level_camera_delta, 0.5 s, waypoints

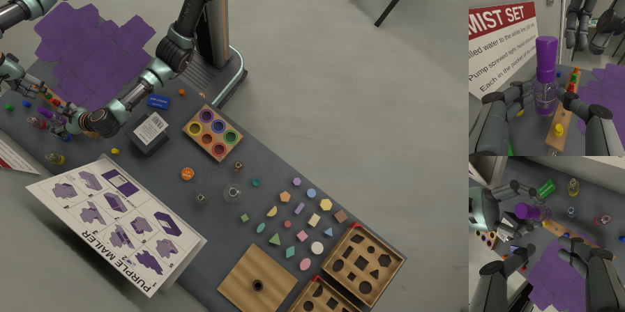R -627 1020 381, 29 92 -28, -94 33 11, 34, tips 0 -26 145, 12 25 146, -12 25 146. L -592 1077 311, -87 45 20, 27 11 96, 31, tips 0 22 144, 12 -26 147, -12 -26 147. Base. Camera 1303, 0 99 17, 100 0 0

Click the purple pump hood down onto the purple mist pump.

R501559526511535480501t500499500i500500500m500501500 L502493505515506510485t500473488i500527490m500524491 B500500500
